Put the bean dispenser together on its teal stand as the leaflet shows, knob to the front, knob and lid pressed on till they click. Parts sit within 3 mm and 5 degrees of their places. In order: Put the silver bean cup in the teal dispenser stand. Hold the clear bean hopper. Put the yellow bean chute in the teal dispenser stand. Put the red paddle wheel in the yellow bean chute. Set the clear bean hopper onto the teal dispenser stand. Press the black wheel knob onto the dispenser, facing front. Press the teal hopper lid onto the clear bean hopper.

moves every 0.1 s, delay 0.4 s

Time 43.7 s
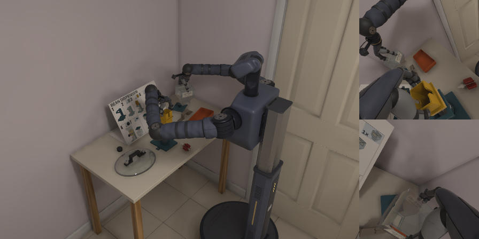C535 R510805787519598508459501591085t515496624i524595625m506596625r490543556l478542551e592757756 L479799695501600500436500423052t515488624i524421625m506421625r490458556l478458551e475766603

L500500500
L501503501501501502500
L501506503501502502500
L501509502501502502500
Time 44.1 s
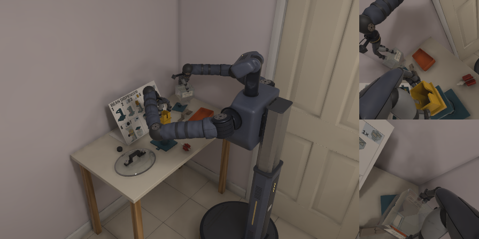C535 R510805787519598508459501591085t515496624i524595625m506596625r490543556l478542551e592757756 L478799695500600500436500423052t515488624i524421625m506421625r490458556l478458551e475766603

L500512501
L500519499500500500500e501506498
L500524499e502509498
L500523499e502509498
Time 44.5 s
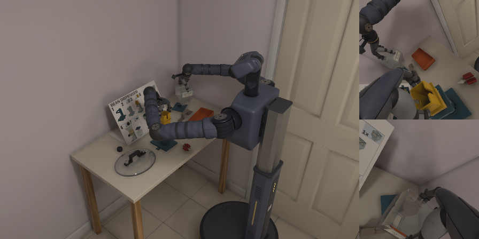C535 R510805787519598508459501591085t515496624i524595625m506596625r490543556l478542551e592757756 L478802696498600501434499425052t515488624i524421625m506421625r490458556l478458551e475767603

L500516500
L500508500
L501503499
hold
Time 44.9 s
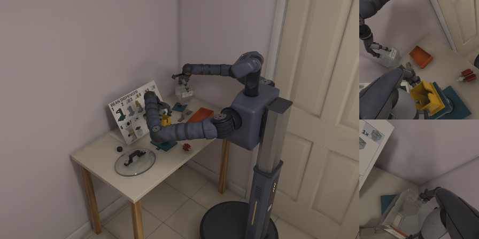C535 R510805787519598508459501591085t515496624i524595625m506596625r490543556l478542551e592757756 L478811696498600501434499425052t515488624i524421625m506421625r490458556l478458551e476771603

hold
L500499500t501479497i499510499m500511497r500499500
Lt500493500i500503500m500504500
Rt499525501i499485501m501489500 Lt500501500i500499500m500499500r500501500
